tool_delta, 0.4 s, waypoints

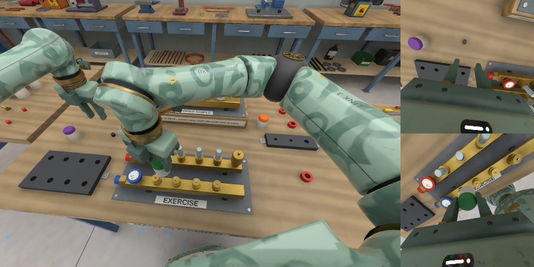R -102 343 190, 1 100 0, 90 -1 -43, 39. L -355 357 383, -1 100 0, 99 1 -17, 37. Base. Head -14 50. Camera 1381, 0 77 64, 100 0 0

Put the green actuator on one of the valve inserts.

R484478520501500500490 L500500500500500500500 B500500500
